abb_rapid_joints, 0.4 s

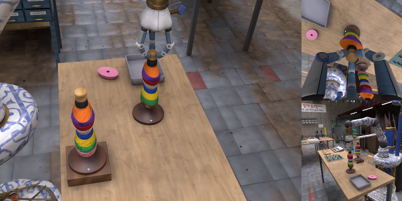R joints 14 30 -10 69 5 82 94, 547 -180 1055, -1 1 -100, -47 -88 0, 23, tips 0 -20 145, 17 9 145, -18 10 146. Torso joints 485. Base. Camera 46 -844 1610, 45 59 -67, 82 -56 6
MoveAbsJ [14.1,29.8,-9.9,69.3,5.0,82.2,94.3], vmax, fine, tool0;
g_MoveTo 23.3;
Set_thumb [0.0,-19.5,144.9];
Set_index [16.6,9.2,145.0];
Set_middle [-17.8,10.0,146.0];
Set_torso [485.1];
Set_base [0.0,0.0,0.0];

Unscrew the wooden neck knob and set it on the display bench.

MoveAbsJ [20.6,29.5,0.1,69.2,0.3,82.0,40.6], vmax, fine, tool0;
g_MoveTo 8.4;
Set_thumb [0.0,-6.7,138.9];
Set_index [-1.0,-0.3,135.0];
Set_middle [1.7,-0.8,134.8];
Set_base [-0.1,-0.1,0.0];
